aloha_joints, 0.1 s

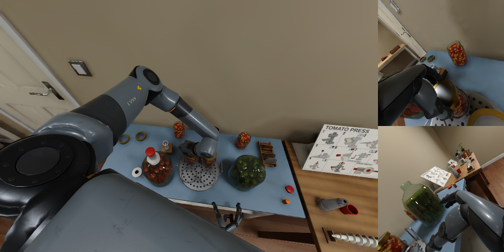R joints 9 21 -112 64 -52 -106 -130, 272 -94 81, 91 35 -22, 36 -93 0, 96, tips 17 -12 122, 29 104 124, 6 105 125, -13 40 67. L joints 76 33 -115 87 -115 78 -12, 436 170 128, 7 -2 -100, -12 -99 2, 65, tips 17 -3 124, 27 -86 125, 6 -84 124, -14 -43 56. Torso joints 846. Base. Head 25 53. Camera 118 32 833, 54 25 -80, 42 -91 0
[1.323, 0.582, -2.010, 1.525, -2.014, 1.360, -0.216, 0.67, 0.017, -0.003, 0.124, 0.027, -0.086, 0.125, 0.006, -0.084, 0.124, -0.014, -0.043, 0.056, 0.163, 0.366, -1.950, 1.115, -0.906, -1.848, -2.262, 1.00, 0.017, -0.012, 0.122, 0.029, 0.104, 0.124, 0.006, 0.105, 0.125, -0.013, 0.040, 0.067, 0.846, 0.000, 0.000, 0.000, 0.435, 0.926]

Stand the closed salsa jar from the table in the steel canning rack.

[1.321, 0.584, -2.010, 1.528, -2.019, 1.353, -0.210, 0.52, 0.019, -0.032, 0.122, 0.026, -0.072, 0.124, 0.006, -0.070, 0.122, -0.013, -0.043, 0.056, 0.149, 0.371, -1.927, 1.104, -0.892, -1.841, -2.208, 0.99, 0.017, -0.009, 0.123, 0.028, 0.098, 0.125, 0.006, 0.103, 0.125, -0.013, 0.040, 0.066, 0.846, 0.000, 0.000, 0.001, 0.435, 0.926]
